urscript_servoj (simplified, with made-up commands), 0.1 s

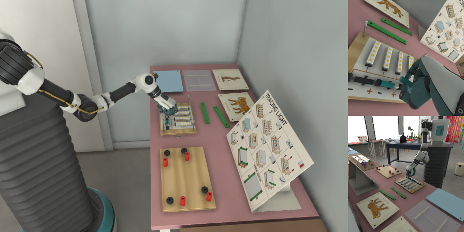R joints 31 -1 64 -33 -75 61, 576 -304 50, 0 0 -100, 54 -84 0, 3, tips 18 33 107, 18 57 109, 7 45 63, -10 42 56, -22 41 51. Torso joints 448. Base. Camera -157 -1098 906, 55 56 -62, 72 -69 1
servoj([0.5325, -0.0248, 1.1148, -0.5833, -1.3122, 1.0636])
rq_move(247)
set_thumb([0.018, 0.033, 0.107])
set_index([0.018, 0.057, 0.109])
set_middle([0.007, 0.045, 0.063])
set_ring([-0.010, 0.042, 0.056])
set_little([-0.022, 0.041, 0.051])
set_torso([0.448])
set_base([0.000, 0.000, 0.0000])

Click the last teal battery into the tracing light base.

servoj([0.5901, -0.0876, 0.9896, -0.6008, -1.1834, 0.9877])
rq_move(255)
set_thumb([0.018, 0.035, 0.105])
set_index([0.020, 0.050, 0.106])
set_ring([-0.011, 0.042, 0.057])
set_little([-0.021, 0.041, 0.051])
set_base([0.000, 0.000, 0.0001])
